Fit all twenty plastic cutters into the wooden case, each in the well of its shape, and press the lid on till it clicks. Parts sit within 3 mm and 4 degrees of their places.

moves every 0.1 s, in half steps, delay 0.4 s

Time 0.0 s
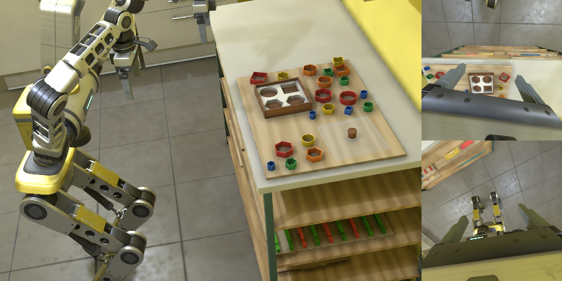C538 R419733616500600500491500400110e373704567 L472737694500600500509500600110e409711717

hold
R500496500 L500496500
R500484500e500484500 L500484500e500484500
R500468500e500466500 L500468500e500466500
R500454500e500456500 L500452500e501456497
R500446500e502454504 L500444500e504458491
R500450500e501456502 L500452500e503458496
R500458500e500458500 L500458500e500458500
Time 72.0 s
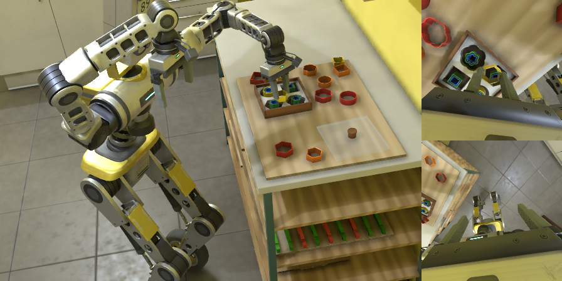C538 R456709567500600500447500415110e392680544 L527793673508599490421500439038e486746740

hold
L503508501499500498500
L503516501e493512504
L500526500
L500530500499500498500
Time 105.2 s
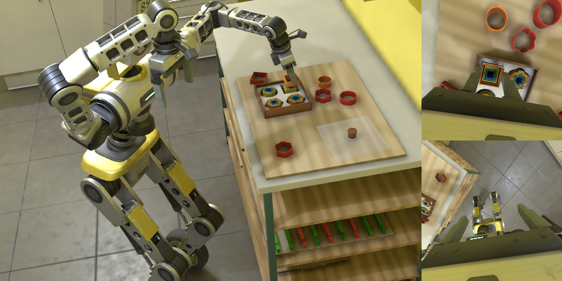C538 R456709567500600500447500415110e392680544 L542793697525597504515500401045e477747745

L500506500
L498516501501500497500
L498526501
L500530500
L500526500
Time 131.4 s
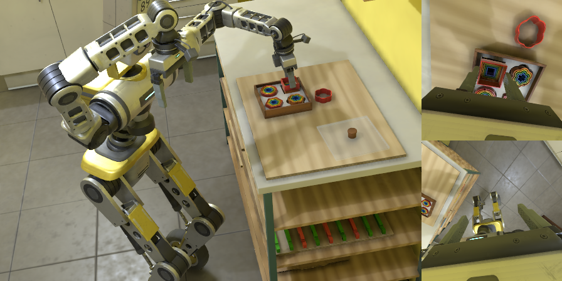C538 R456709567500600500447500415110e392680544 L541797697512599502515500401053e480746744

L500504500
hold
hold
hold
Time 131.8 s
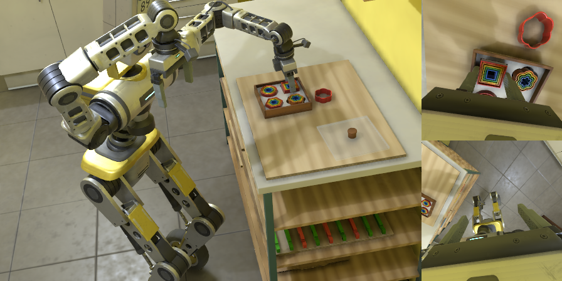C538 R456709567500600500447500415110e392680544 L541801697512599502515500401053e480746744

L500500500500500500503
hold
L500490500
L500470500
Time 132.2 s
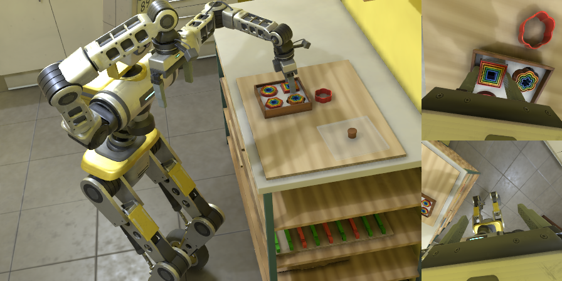C538 R456709567500600500447500415110e392680544 L541801697512599502515500401056e480746744

L502464499
L505476497501504502500
L520490490500512504500
L539498480498524505500
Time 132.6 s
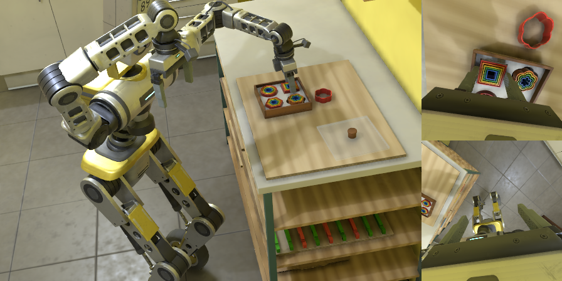C538 R456709567500600500447500415110e392680544 L541798697512599502515500401056e480746744

L558502473499534507514
L572502466500544509500
L579502460503548510500
L577500461503546510500
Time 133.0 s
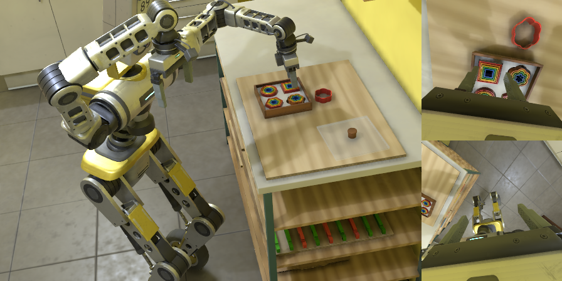C538 R456709567500600500447500415110e392680544 L545795695510599501506500400056e485744741

L563504470502540508500
L546512479502528504500
L528514488501516502500
hold
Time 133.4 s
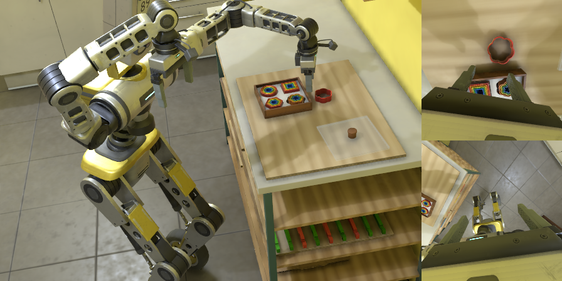C538 R456709567500600500447500415110e392680544 L561795687502600499473500404070e501740728

hold
hold
hold
L500510500
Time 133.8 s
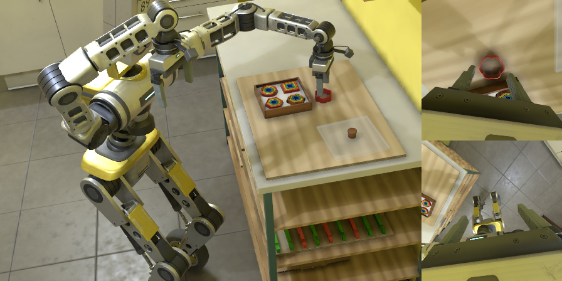C538 R456709567500600500447500415110e392680544 L568798684499600500459500409070e507740721

L500522500502502499500e501498497
L500528500
L502522499
L500518500
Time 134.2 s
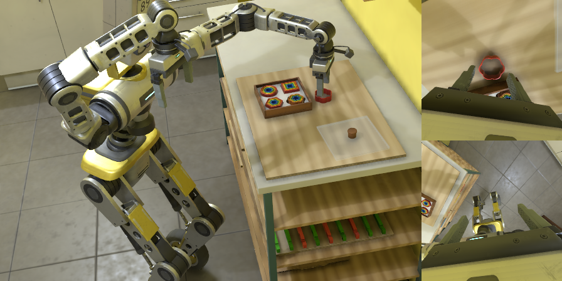C538 R456709567500600500447500415110e392680544 L568798684500600500460500409070e506740722

L500512500
L500506500
hold
hold
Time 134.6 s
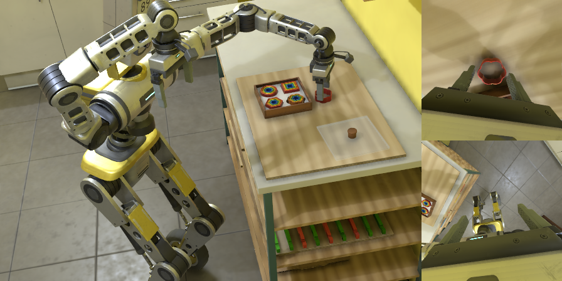C538 R456709567500600500447500415110e392680544 L568803684500600501459501409070e507740721

L500500500500500500488
hold
hold
hold
L500486500
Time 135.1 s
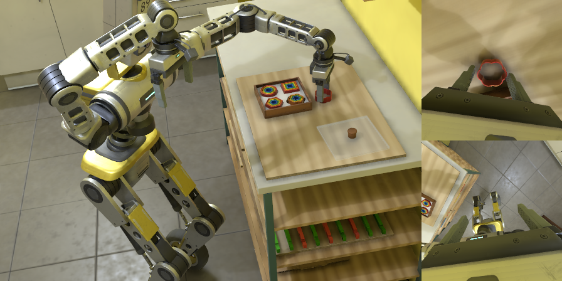C538 R456709567500600500447500415110e392680544 L568804684500600501459501409070e507741721

L499462498
L497446499
L493446499
L482460496500504500500
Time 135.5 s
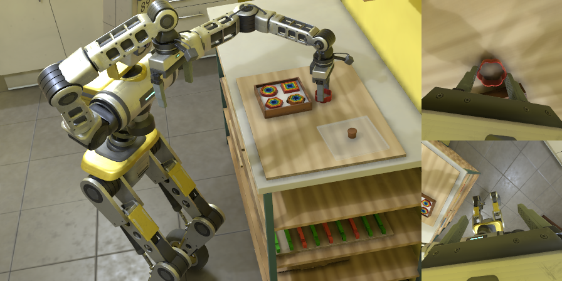C538 R456709567500600500447500415110e392680544 L568803684500600501459501409060e507740721

L466480490500508500500
L446496487500514500500
L433502482498516501500
L427500481498518501500
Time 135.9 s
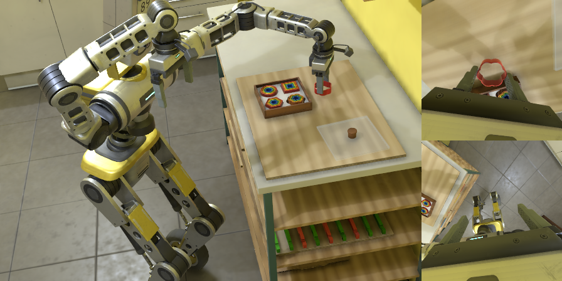C538 R456709567500600500447500415110e392680544 L566793684500600500458501409060e506739723

L430500481500518500500
L441504485500514500500
L456512489501510502500
L474514493499506503500
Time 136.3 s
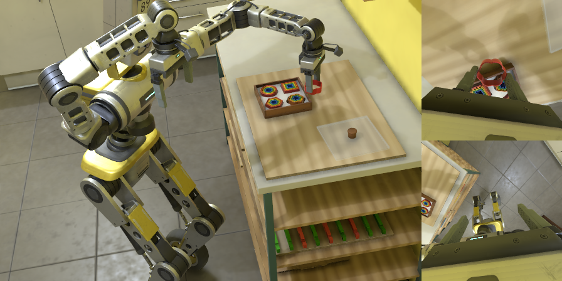C538 R456709567500600500447500415110e392680544 L555792681500600500449500414060e500740729

hold
hold
hold
L502506499
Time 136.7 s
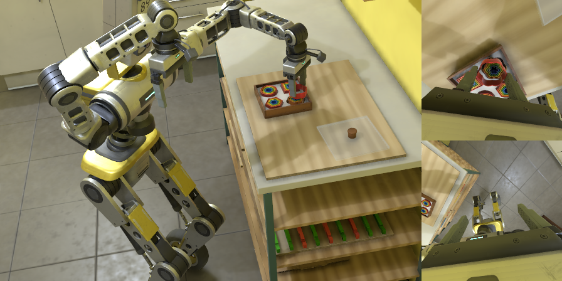C538 R456709567500600500447500415110e392680544 L544793678501600501441501419060e497741732

L502512499
L500516500501500497500
L500520500
L501522502
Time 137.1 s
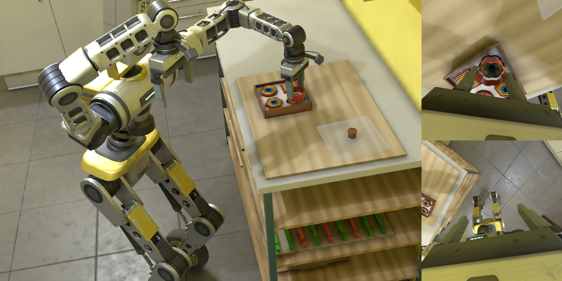C538 R456709567500600500447500415110e392680544 L543794677500600500441500419060e497741732

L500522500
L500518500
L500510500
L502504499
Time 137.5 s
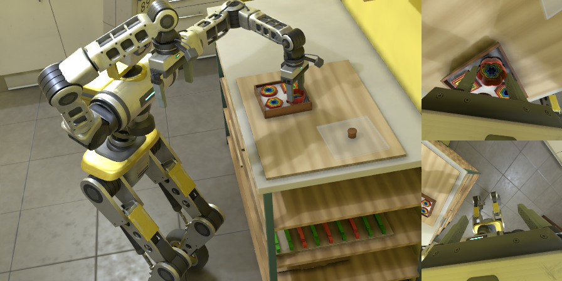C538 R456709567500600500447500415110e392680544 L543798677501600500441501419060e496742733

L500502500
hold
hold
L500500500500500500504
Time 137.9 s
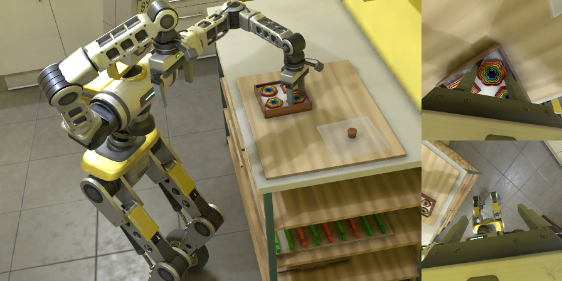C538 R456709567500600500447500415110e392680544 L543801677501600500441501419060e497742733

hold
hold
hold
L500496500
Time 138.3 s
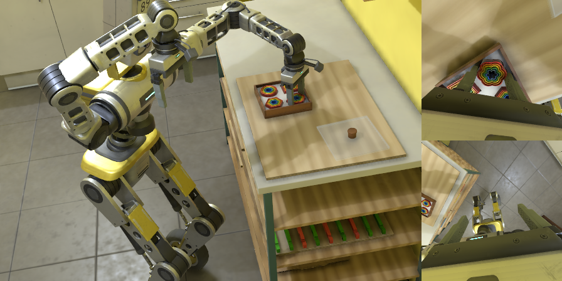C538 R456709567500600500447500415110e392680544 L543801677501600500441501419064e497742733

L500480500
L500466500
L504470494
L511484486
L525494465496500497500
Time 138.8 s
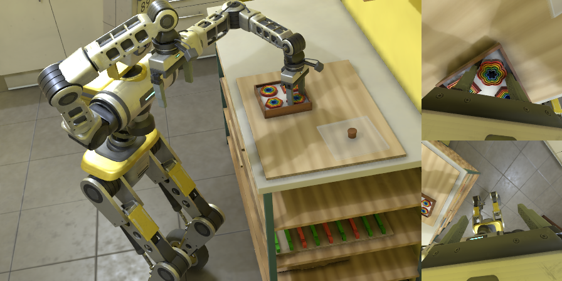C538 R456709567500600500447500415110e392680544 L543800677501600500441501419064e497742733

L541498443495498494475e537484459
L559500421494498492500e551480441
L569500407493498490500e558482424
L572500399493498490500e554486417
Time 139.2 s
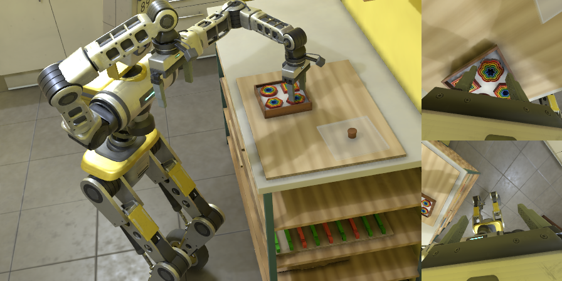C538 R456709567500600500447500415110e392680544 L546795674502600499441500419064e499741730

L574498398492498488500e551490409
L574498398492496488500e543492407
L573500400492496488500
L569500405492498488500
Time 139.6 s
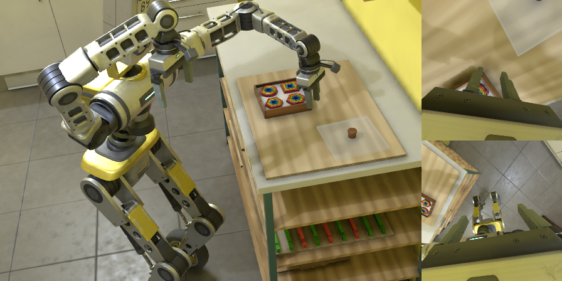C538 R456709567500600500447500415110e392680544 L562795653509599494442500418039e511737715

L561500413492498488500
L548508435
L534514456497500495500
L518512478
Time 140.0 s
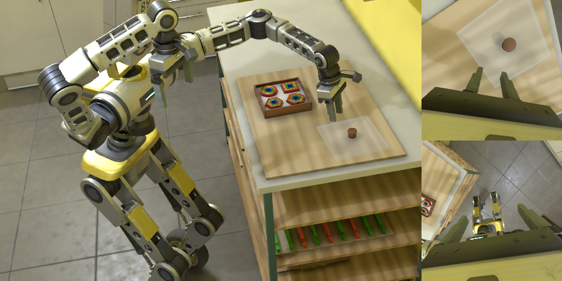C538 R456709567500600500447500415110e392680544 L577795632517598489444500417039e519737694

L505504493498500496500
hold
hold
L501512502
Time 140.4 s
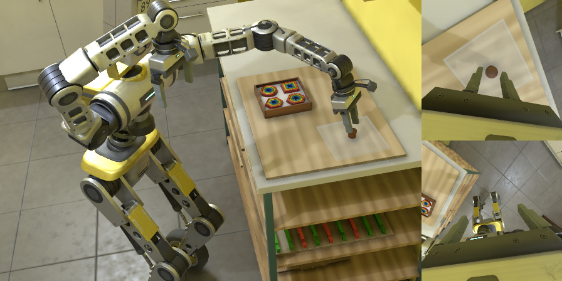C538 R456709567500600500447500415110e392680544 L583797624520597487444500417039e521739682

L501524502
L501530502
L501526502
L500520500
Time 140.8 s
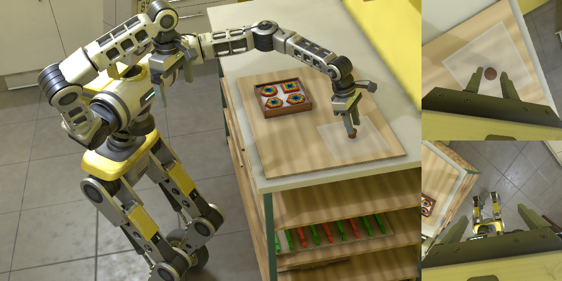C538 R456709567500600500447500415110e392680544 L583798624521597487445500417039e521739683

L500512500
L500506500
hold
L500502500
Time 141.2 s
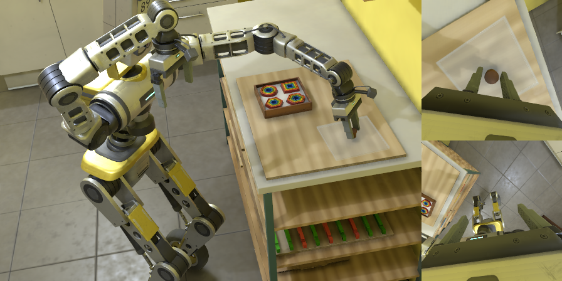C538 R456709567500600500447500415110e392680544 L583803624521597487445501417039e521741682

L500500500500500500482
hold
L500500500
hold
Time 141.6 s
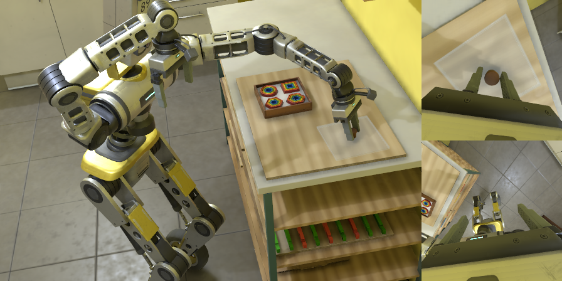C538 R456709567500600500447500415110e392680544 L583804624521597487445501417034e521742682

hold
L500500500500500500490
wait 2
L500480500
L500462500
L499446498
L498446501
L496460504
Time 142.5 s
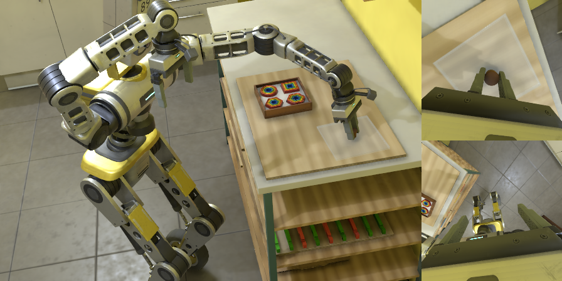C538 R456709567500600500447500415110e392680544 L583804624521597487445501417029e521741682

L490480512
L474492533
L458498555
L440500577498502501500
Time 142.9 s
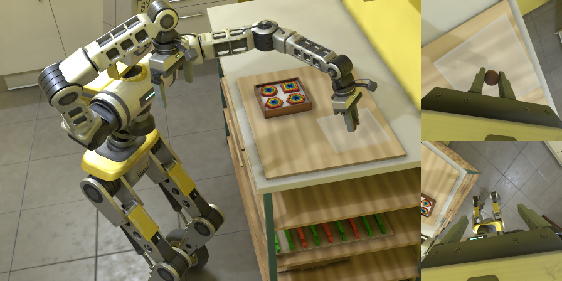C538 R456709567500600500447500415110e392680544 L583793625521597487445501417029e521737684

L428500588
L423500595501502502500
L423500595e444506607
L423498595501502502500e436508600
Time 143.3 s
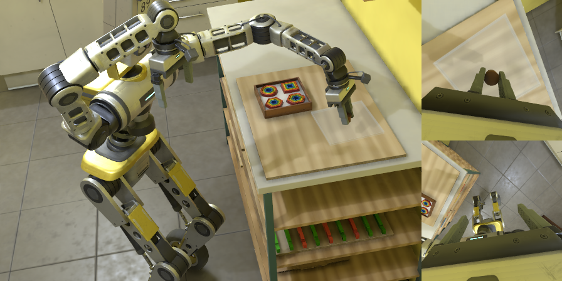C538 R456709567500600500447500415110e392680544 L576792633521597487444501417029e518736699

L422500598
L422500598501504502500
L424500594
L429500590500502500500
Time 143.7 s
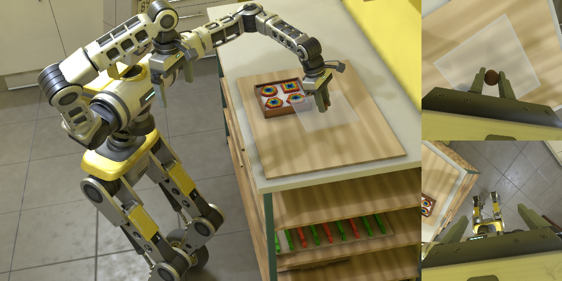C538 R456709567500600500447500415110e392680544 L560792653521597486443501418029e506738722

L434502583
L449508564
L467514541501502502500e449518523
L486510521e476512510
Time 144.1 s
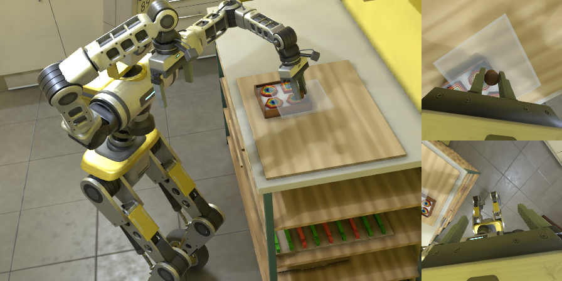C538 R456709567500600500447500415110e392680544 L543792673520597486442500419029e486744740

L496504506e491506505
L500500500
hold
hold
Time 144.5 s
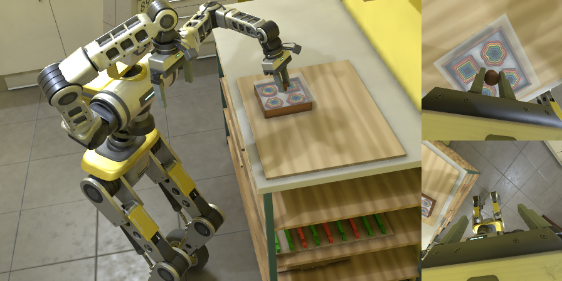C538 R456709567500600500447500415110e392680544 L533794685520597486441500419029e474748746

L500500500
L500502500
L498506501
L498506501
L499506498
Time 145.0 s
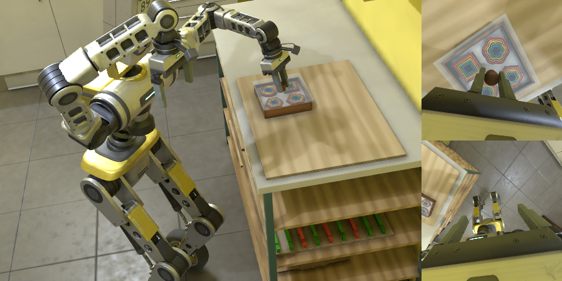C538 R456709567500600500447500415110e392680544 L533794685520597486441500419029e474748746

L500508500
L500506500
L500504500
hold
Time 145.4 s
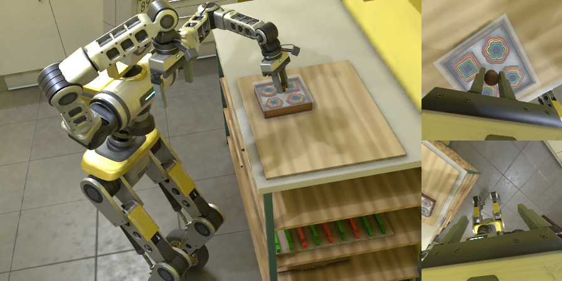C538 R456709567500600500447500415110e392680544 L533796685520597486441500419029e474748746

hold
hold
L500504500
L500508500
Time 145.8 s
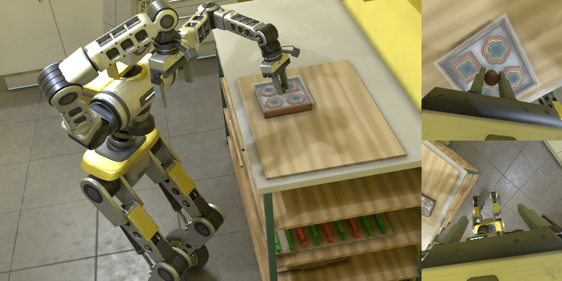C538 R456709567500600500447500415110e392680544 L533797685520597486441500419029e474748746

L500512500
L500516500
L500522500
L498524501
L498526501
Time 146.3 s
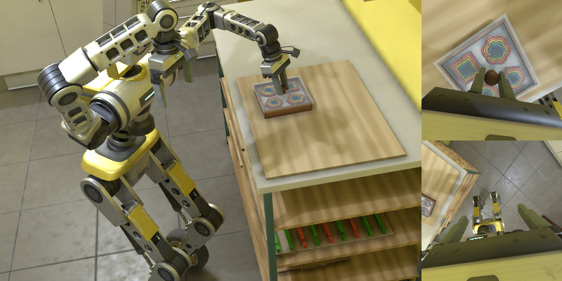C538 R456709567500600500447500415110e392680544 L533797685520597486441501419029e474748746

hold
hold
hold
L498528501
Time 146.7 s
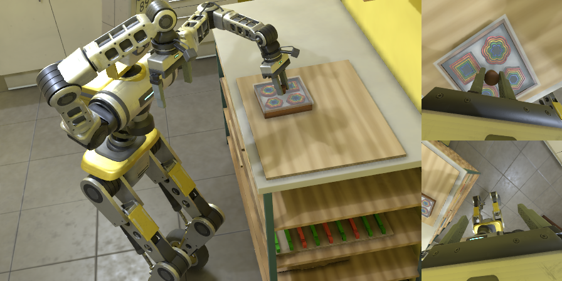C538 R455709567500600500447500415110e392680544 L533797685521597485441501419029e474748746

hold
L500528500
L500530500
hold
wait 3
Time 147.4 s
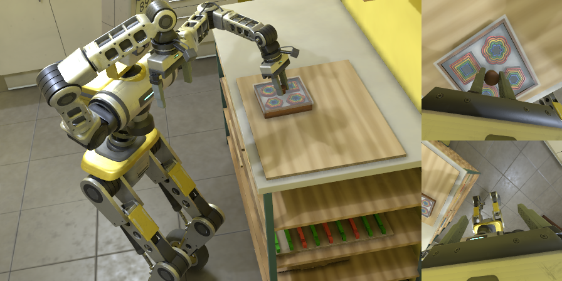C538 R455709567500600500447501415110e392680544 L533797685522597485441501419029e474748746

L498530501503500505500
L498528501
hold
L498526501503500505500
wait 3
L503502501500500500500
hold
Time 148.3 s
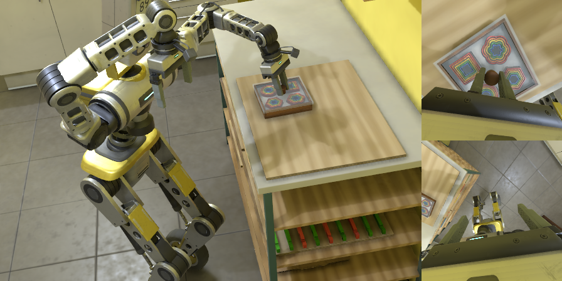C538 R455709567500600500447500415110e392680544 L533797685521597486441501419029e474748746

hold
hold
L500500500
hold
hold
